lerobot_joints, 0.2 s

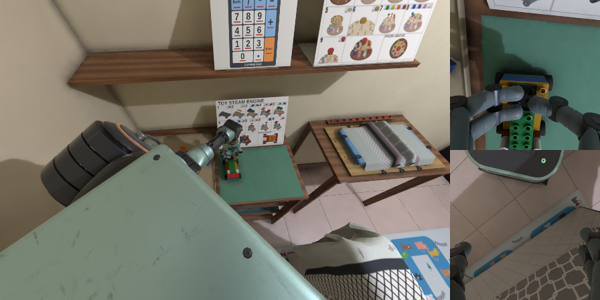R joints -29 11 64 16 -36 -23, 104 -331 688, 0 0 -100, 97 26 0, 126, tips 0 -75 146, 12 74 147, -12 74 147. L joints 17 16 62 16 -79 134, 490 375 877, 0 0 -100, 78 -62 0, 5, tips 0 12 129, 12 -10 130, -12 -9 131. Torso joints 935. Base. Head 44 56. Camera 103 50 1685, 40 39 -83, 69 -72 0
{"right_j1.pos": -28.9, "right_j2.pos": 11.0, "right_j3.pos": 64.1, "right_j4.pos": 16.2, "right_j5.pos": -35.7, "right_j6.pos": -22.8, "right_grip.pos": 100, "right_thumb_x.pos": 0.0, "right_thumb_y.pos": -75.0, "right_thumb_z.pos": 145.6, "right_index_x.pos": 11.5, "right_index_y.pos": 73.7, "right_index_z.pos": 146.7, "right_middle_x.pos": -11.5, "right_middle_y.pos": 73.7, "right_middle_z.pos": 146.7, "left_j1.pos": 16.7, "left_j2.pos": 16.0, "left_j3.pos": 61.8, "left_j4.pos": 15.5, "left_j5.pos": -79.4, "left_j6.pos": 133.9, "left_grip.pos": 4, "left_thumb_x.pos": 0.0, "left_thumb_y.pos": 12.3, "left_thumb_z.pos": 129.2, "left_index_x.pos": 11.5, "left_index_y.pos": -9.6, "left_index_z.pos": 130.5, "left_middle_x.pos": -11.5, "left_middle_y.pos": -9.5, "left_middle_z.pos": 130.6, "t1.pos": 935.1, "forward.pos": 0.0, "left.pos": 0.0, "turn_left.pos": 0.0, "pan.pos": 43.9, "tilt.pos": 55.9}

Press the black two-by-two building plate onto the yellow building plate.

{"right_j1.pos": -28.9, "right_j2.pos": 11.0, "right_j3.pos": 64.0, "right_j4.pos": 16.2, "right_j5.pos": -35.7, "right_j6.pos": -22.8, "right_grip.pos": 100, "right_thumb_x.pos": 0.0, "right_thumb_y.pos": -74.9, "right_thumb_z.pos": 145.6, "right_index_x.pos": 11.5, "right_index_y.pos": 73.6, "right_index_z.pos": 146.8, "right_middle_x.pos": -11.5, "right_middle_y.pos": 73.6, "right_middle_z.pos": 146.8, "left_j1.pos": 16.7, "left_j2.pos": 16.0, "left_j3.pos": 61.8, "left_j4.pos": 15.5, "left_j5.pos": -79.4, "left_j6.pos": 133.9, "left_grip.pos": 1, "left_thumb_x.pos": 0.0, "left_thumb_y.pos": 11.3, "left_thumb_z.pos": 129.2, "left_index_x.pos": 11.5, "left_index_y.pos": -8.6, "left_index_z.pos": 130.5, "left_middle_x.pos": -11.5, "left_middle_y.pos": -8.5, "left_middle_z.pos": 130.5, "t1.pos": 935.1, "forward.pos": 0.0, "left.pos": 0.0, "turn_left.pos": 0.0, "pan.pos": 43.7, "tilt.pos": 55.9}
